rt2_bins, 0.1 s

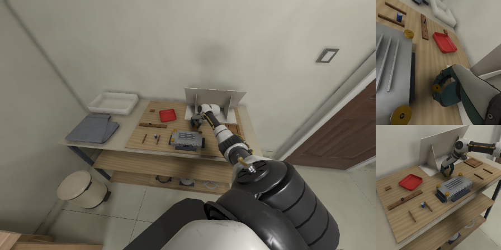R 523 -512 36, -1 1 -100, 98 21 -1, 15, tips 15 32 124, 24 63 125, 7 62 125, -10 43 56, -22 41 51. Base. Head -39 45. Camera 58 -57 719, 54 -44 -72, -63 -78 0

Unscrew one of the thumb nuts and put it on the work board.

0 129 128 127 128 128 128 254 128 128 128 128 128 128 128 128 128 128 128 128 128 128 128 128 128 128 128 128
